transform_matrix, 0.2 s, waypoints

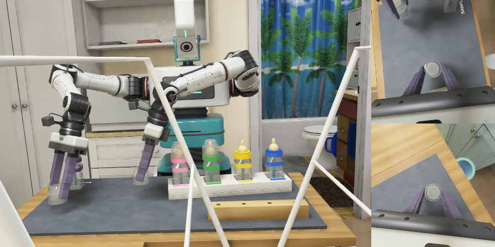R 596 -370 928, 27 -21 -94, -62 -79 0, 49. L 510 -141 946, 0 -34 -94, -100 0 0, 50. Base. Camera 1523 56 1285, -98 -5 -18, -5 100 -5
right matrix: 0.740 -0.616 0.270 0.596 -0.578 -0.788 -0.213 -0.370 0.344 0.002 -0.939 0.928; gripper: 0.049
left matrix: 0.003 -1.000 0.002 0.510 -0.940 -0.003 -0.341 -0.141 0.341 -0.001 -0.940 0.946; gripper: 0.050
base: 0.000 0.000 0.000

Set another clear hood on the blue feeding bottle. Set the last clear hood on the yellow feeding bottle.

right matrix: 0.881 -0.351 0.317 0.569 -0.329 -0.936 -0.124 -0.277 0.340 0.005 -0.940 0.976
left matrix: 0.002 -1.000 -0.001 0.503 -0.940 -0.001 -0.341 -0.090 0.341 0.002 -0.940 1.040; gripper: 0.049
